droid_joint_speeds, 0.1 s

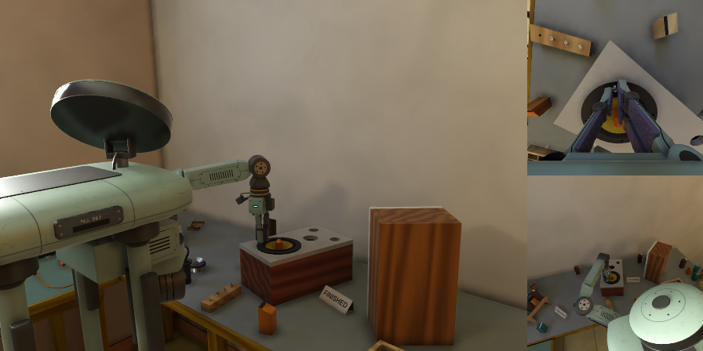R joints -66 112 78 99 66 97 -150, 696 102 180, 0 0 -100, 92 39 0, 7. Torso joints 604. Base. Camera -332 -899 701, 71 67 -21, 69 -73 -3

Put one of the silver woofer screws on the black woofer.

[0.00, -0.03, 0.04, 0.04, 0.03, -0.04, -0.02, 1.00, 0.000, 0.000, 0.000, 0.00]
